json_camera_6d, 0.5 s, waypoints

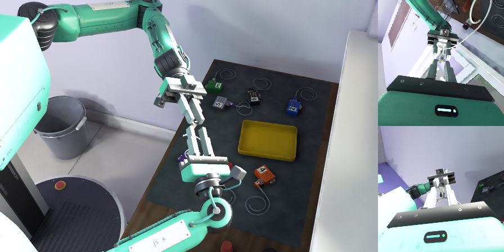R 19 16 957, -20 -88 43, 83 8 55, 26. L 15 -20 968, 32 74 -60, 84 6 53, 19. Camera 941, -4 -67 -74
{"right": {"position": [0.019, 0.016, 0.957], "rotation": [0.515, -0.466, -0.719, 0.834, 0.077, 0.547], "gripper": 0.026}, "left": {"position": [0.015, -0.020, 0.968], "rotation": [-0.428, 0.675, 0.601, 0.844, 0.061, 0.533], "gripper": 0.019}}

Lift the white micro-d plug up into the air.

{"right": {"position": [0.011, 0.021, 0.968], "rotation": [0.514, -0.465, -0.721, 0.834, 0.075, 0.546], "gripper": 0.026}, "left": {"position": [0.015, -0.020, 0.968], "rotation": [-0.428, 0.675, 0.601, 0.844, 0.060, 0.533], "gripper": 0.000}}
